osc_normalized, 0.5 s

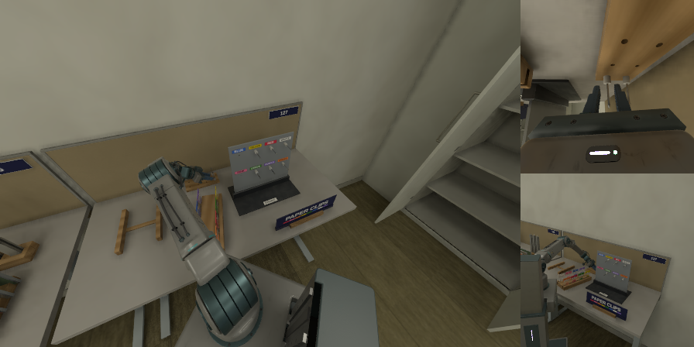R 507 -529 56, -38 -65 -66, 86 -51 0, 25. Base. Head -69 43. Camera -47 72 787, 26 -69 -68, -94 -35 0

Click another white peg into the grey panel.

[-0.053, -0.100, -0.100, 0.001, 0.005, -0.002, 0.59, 0.000, 0.000, 0.000, 0.000, 0.000]
